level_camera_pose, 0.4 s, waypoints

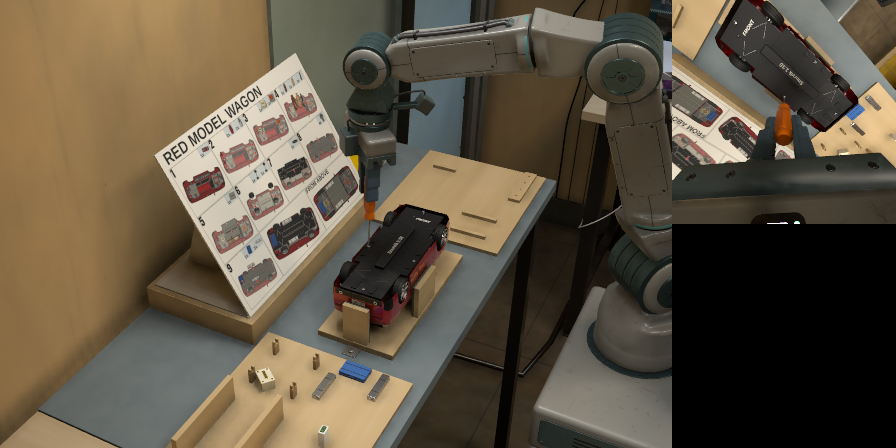R 40 767 1211, -1 100 1, 31 1 -95, 17. Camera 983, -1 57 82, 100 2 0
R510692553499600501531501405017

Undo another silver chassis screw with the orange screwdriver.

R510692552499600500595501469000
